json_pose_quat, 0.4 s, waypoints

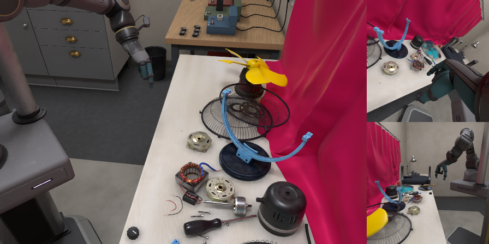R 88 467 232, 5 10 -99, 98 -18 3, 36, tips 13 6 105, 13 73 106, 5 37 63. Camera 714 119 642, -62 48 -63, 61 79 0
{"arm": {"position": [0.088, 0.467, 0.232], "rotation": [0.023, -0.767, -0.639, -0.048], "gripper": 0.036, "thumb": [0.013, 0.006, 0.105], "index": [0.013, 0.073, 0.106], "middle": [0.005, 0.037, 0.063]}}

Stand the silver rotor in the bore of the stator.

{"arm": {"position": [0.242, 0.467, 0.160], "rotation": [0.050, -0.834, -0.537, -0.115], "gripper": 0.034, "index": [0.013, 0.072, 0.105], "middle": [0.005, 0.037, 0.062]}}
